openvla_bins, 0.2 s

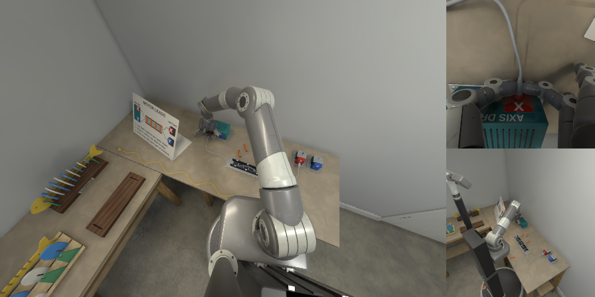R -102 -93 1069, -4 52 86, -93 -32 16, 5, tips 0 -17 158, 30 97 176, 0 12 160, -30 95 177. Base. Camera 1693, 0 -53 -85

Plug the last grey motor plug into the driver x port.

128 128 128 128 128 128 9 128 121 131 128 128 128 128 138 134 128 128 128 128 128 128
